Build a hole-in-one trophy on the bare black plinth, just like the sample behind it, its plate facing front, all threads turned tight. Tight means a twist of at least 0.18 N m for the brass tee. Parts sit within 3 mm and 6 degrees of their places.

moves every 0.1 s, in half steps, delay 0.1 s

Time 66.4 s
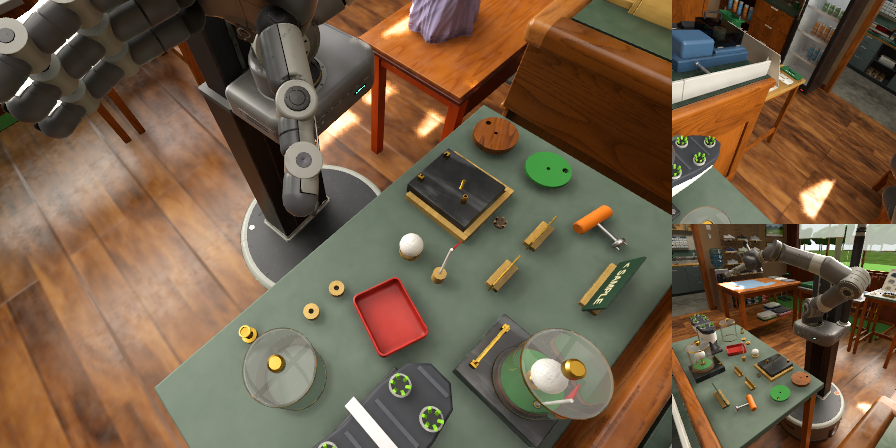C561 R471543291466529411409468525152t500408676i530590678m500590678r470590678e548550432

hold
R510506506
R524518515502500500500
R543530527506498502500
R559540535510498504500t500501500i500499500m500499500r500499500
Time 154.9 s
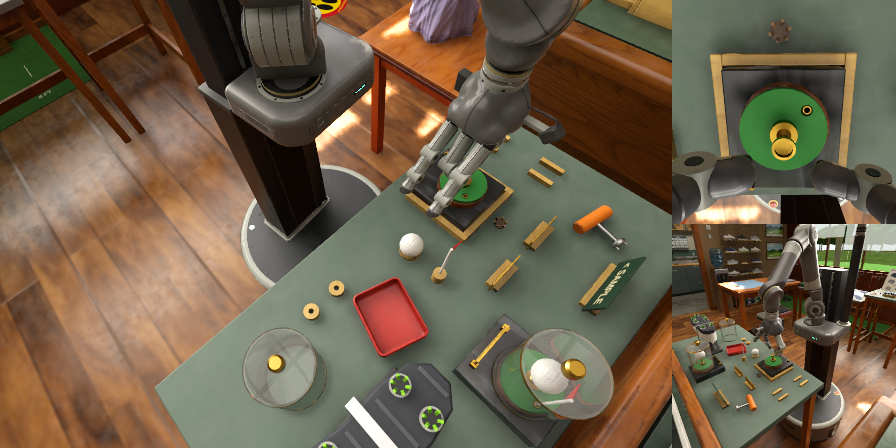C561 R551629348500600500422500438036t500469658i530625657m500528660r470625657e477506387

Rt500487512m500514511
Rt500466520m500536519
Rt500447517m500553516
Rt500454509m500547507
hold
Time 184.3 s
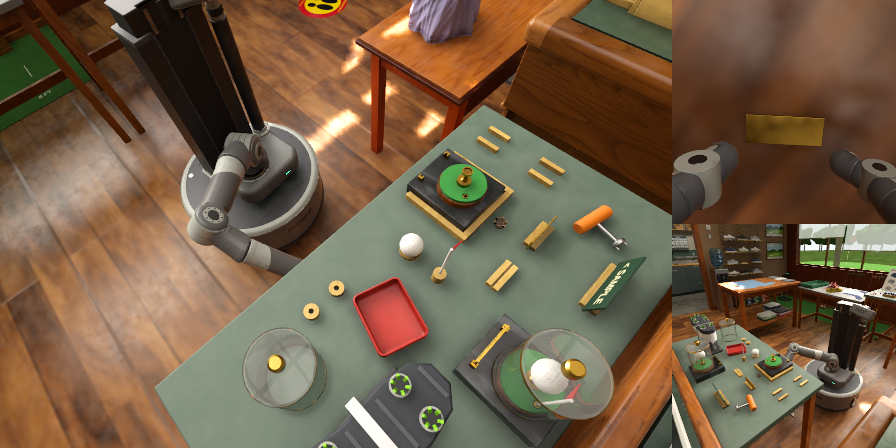C561 R466856356500600500522500598066t500455676i530625657m500544678r470625657e388732381

R500502500
R500514500
R502526502
R502530502
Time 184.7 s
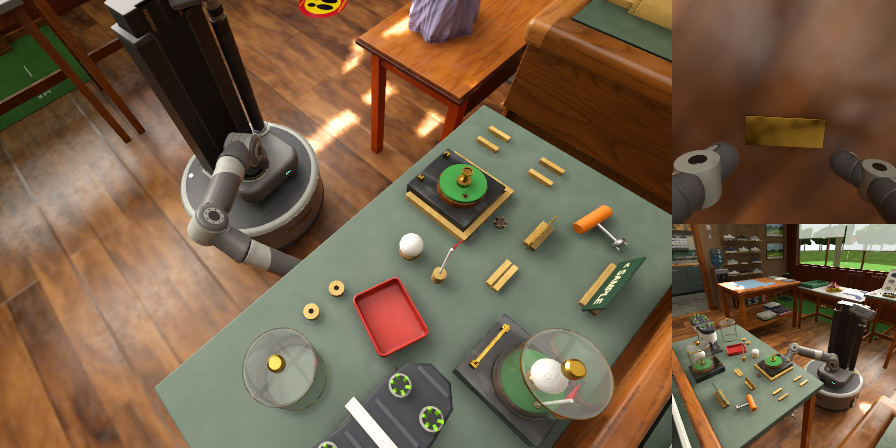C561 R466858356500600500522500598066t500455676i530625657m500544678r470625657e388733381

R500530500498500500500
R500530500
R500528502e502522494
R500514500
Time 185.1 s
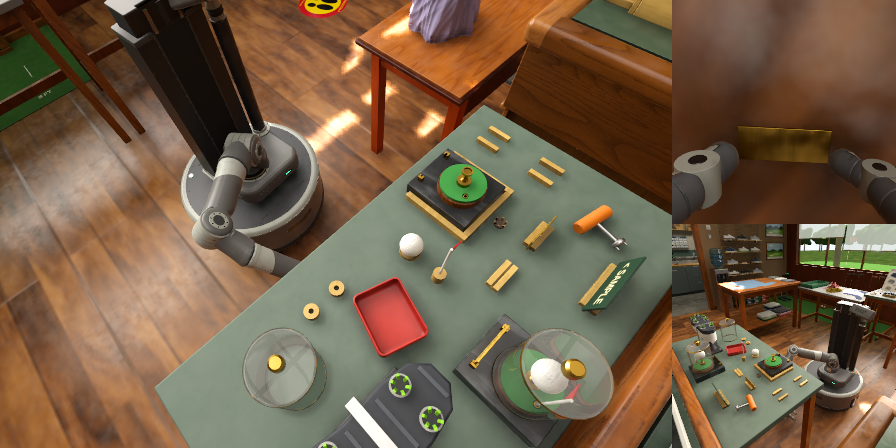C561 R466865356500600500522500598066t500455676i530625657m500544678r470625657e390737380

hold
R500500500
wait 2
R500502500
R500504500
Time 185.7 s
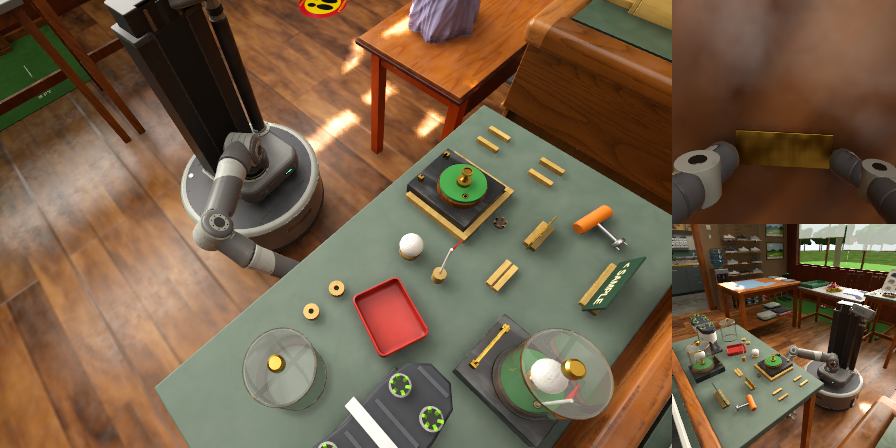C561 R466867356500600499522501598066t500455676i530625657m500544678r470625657e390739379

R500506500
R500506500
R500508500
R500500500
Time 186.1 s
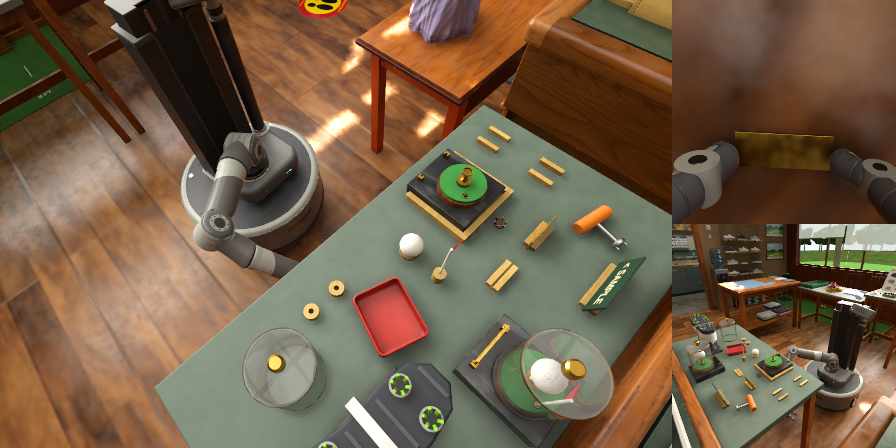C561 R466867356500600500522500598065t500455676i530625657m500544678r470625657e390739379

hold
hold
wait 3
Rt500507500m500493500
Rt500512500m500488500
